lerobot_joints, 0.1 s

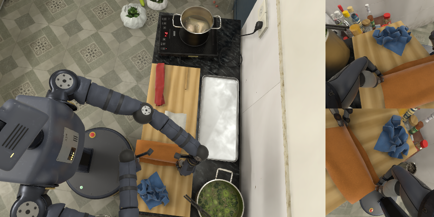R joints 75 16 -110 114 65 -80 170, 339 14 784, -21 49 -85, 34 -77 -53, 0, tips 14 40 125, 16 53 126, 6 45 63, -10 43 56, -22 42 51. L joints 71 -4 -88 24 104 -81 -54, 563 9 785, -38 30 -87, -3 94 34, 0, tips 13 -43 125, 17 -53 126, 7 -45 62, -10 -42 56, -22 -42 51. Torso joints 682. Base. Camera 484 -89 2007, -2 31 -95, 99 11 1
{"right_j1.pos": 75.2, "right_j2.pos": 16.5, "right_j3.pos": -109.6, "right_j4.pos": 114.1, "right_j5.pos": 65.2, "right_j6.pos": -79.5, "right_j7.pos": 169.8, "right_grip.pos": 0, "right_thumb_x.pos": 14.1, "right_thumb_y.pos": 40.3, "right_thumb_z.pos": 125.1, "right_index_x.pos": 16.3, "right_index_y.pos": 52.9, "right_index_z.pos": 126.0, "right_middle_x.pos": 6.5, "right_middle_y.pos": 44.8, "right_middle_z.pos": 62.7, "right_ring_x.pos": -9.9, "right_ring_y.pos": 43.4, "right_ring_z.pos": 55.7, "right_little_x.pos": -21.8, "right_little_y.pos": 41.7, "right_little_z.pos": 50.9, "left_j1.pos": 70.7, "left_j2.pos": -4.4, "left_j3.pos": -87.6, "left_j4.pos": 23.8, "left_j5.pos": 103.7, "left_j6.pos": -80.6, "left_j7.pos": -53.6, "left_grip.pos": 0, "left_thumb_x.pos": 13.3, "left_thumb_y.pos": -42.6, "left_thumb_z.pos": 124.7, "left_index_x.pos": 16.6, "left_index_y.pos": -52.8, "left_index_z.pos": 126.0, "left_middle_x.pos": 6.5, "left_middle_y.pos": -44.9, "left_middle_z.pos": 62.3, "left_ring_x.pos": -9.8, "left_ring_y.pos": -42.5, "left_ring_z.pos": 56.0, "left_little_x.pos": -21.7, "left_little_y.pos": -41.8, "left_little_z.pos": 51.1, "t1.pos": 681.6, "forward.pos": 0.0, "left.pos": 0.0, "turn_left.pos": 0.0}

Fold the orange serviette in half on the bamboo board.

{"right_j1.pos": 75.4, "right_j2.pos": 16.3, "right_j3.pos": -109.8, "right_j4.pos": 114.3, "right_j5.pos": 64.9, "right_j6.pos": -80.0, "right_j7.pos": 169.8, "right_grip.pos": 0, "right_thumb_x.pos": 15.1, "right_thumb_y.pos": 42.3, "right_thumb_z.pos": 123.1, "right_index_x.pos": 16.3, "right_index_y.pos": 50.9, "right_index_z.pos": 125.0, "right_middle_x.pos": 6.5, "right_middle_y.pos": 43.8, "right_middle_z.pos": 67.6, "right_ring_x.pos": -9.9, "right_ring_y.pos": 41.4, "right_ring_z.pos": 58.7, "right_little_x.pos": -20.8, "right_little_y.pos": 39.7, "right_little_z.pos": 52.9, "left_j1.pos": 70.4, "left_j2.pos": -3.0, "left_j3.pos": -86.5, "left_j4.pos": 25.8, "left_j5.pos": 104.3, "left_j6.pos": -79.8, "left_j7.pos": -53.9, "left_grip.pos": 0, "left_thumb_x.pos": 15.3, "left_thumb_y.pos": -42.6, "left_thumb_z.pos": 123.7, "left_index_x.pos": 16.6, "left_index_y.pos": -50.8, "left_index_z.pos": 125.0, "left_middle_x.pos": 6.5, "left_middle_y.pos": -43.9, "left_middle_z.pos": 67.3, "left_ring_x.pos": -9.8, "left_ring_y.pos": -42.4, "left_ring_z.pos": 59.0, "left_little_x.pos": -20.7, "left_little_y.pos": -40.8, "left_little_z.pos": 54.1, "t1.pos": 681.6, "forward.pos": 0.0, "left.pos": 0.0, "turn_left.pos": 0.0}
